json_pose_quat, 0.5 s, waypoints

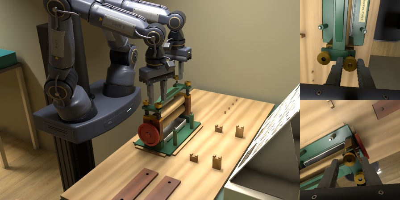R 450 -126 224, 0 0 -100, -38 -92 0, 41. L 402 104 224, 0 0 -100, -100 0 0, 25. Base. Camera 995 -989 691, -50 76 -42, 84 54 -5
{"right": {"position": [0.450, -0.126, 0.224], "rotation": [0.000, 0.981, -0.195, 0.001], "gripper": 0.041}, "left": {"position": [0.402, 0.104, 0.224], "rotation": [0.003, 0.707, -0.707, 0.001], "gripper": 0.025}, "base": [0.000, 0.000, 0.000]}

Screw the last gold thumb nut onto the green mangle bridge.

{"right": {"position": [0.450, -0.125, 0.224]}, "left": {"position": [0.402, 0.104, 0.210], "rotation": [0.003, 0.707, -0.707, -0.001], "gripper": 0.012}}
